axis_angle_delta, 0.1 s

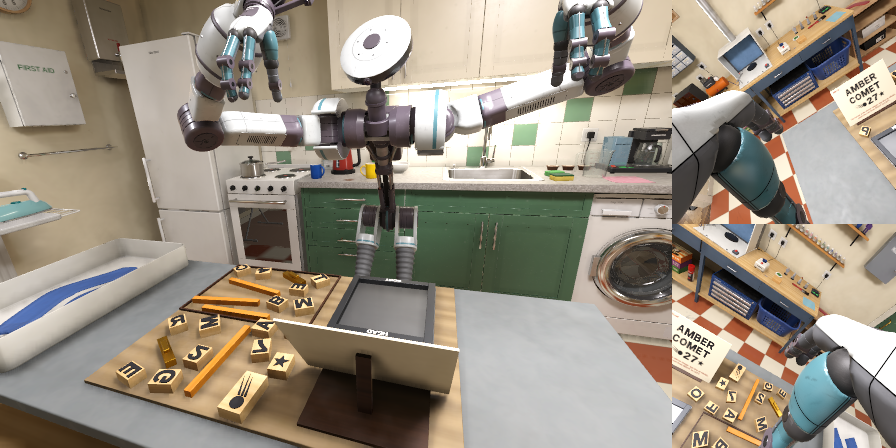R 685 -127 1349, 0 0 -100, 100 0 0, 119, tips 21 -14 152, 30 130 154, 6 130 155. L 535 450 1346, 0 0 -100, -100 0 0, 119, tips 21 14 152, 30 -130 154, 6 -130 154. Base. Camera 1287 231 1288, -90 -31 -32, -31 95 -5

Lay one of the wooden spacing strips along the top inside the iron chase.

right position: 0.3 -0.1 -1.8; rotation: 0.00 0.00 1.00 3.8; gripper: 11.6; thumb: 0.0 0.4 0.1; index: 0.0 -0.4 0.1; middle: 0.0 -0.5 0.0
left position: 0.0 0.0 0.0
base: 0.0 0.0 0.0
